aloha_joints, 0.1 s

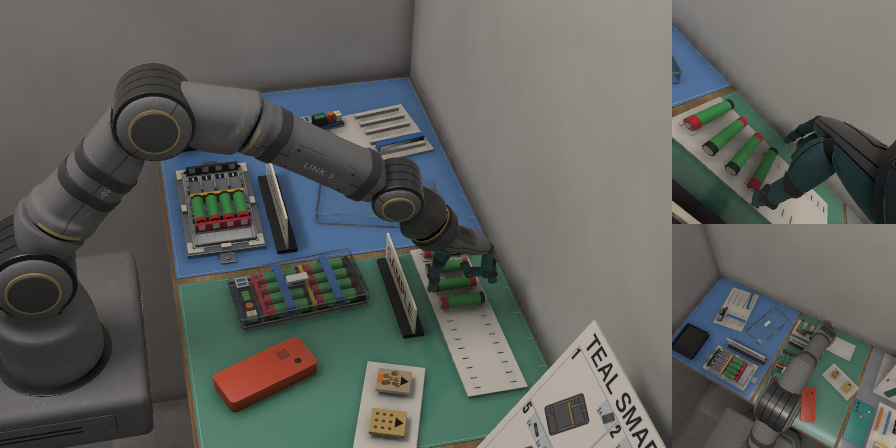R joints -2 33 -6 90 13 21 -12, 615 -13 51, 0 0 -100, 100 -1 0, 50, tips 13 -3 104, 13 82 105, 6 37 62. Torso joints 473. Base. Camera 223 -973 1043, 16 74 -66, 98 -21 1
[-0.031, 0.570, -0.112, 1.568, 0.221, 0.366, -0.217, 0.62, 0.013, -0.003, 0.104, 0.013, 0.082, 0.105, 0.006, 0.037, 0.062, 0.473, 0.000, 0.000, 0.000]

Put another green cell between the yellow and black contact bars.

[-0.031, 0.573, -0.111, 1.571, 0.221, 0.358, -0.220, 0.61, 0.013, -0.003, 0.104, 0.013, 0.082, 0.105, 0.006, 0.037, 0.061, 0.473, 0.000, 0.000, 0.000]
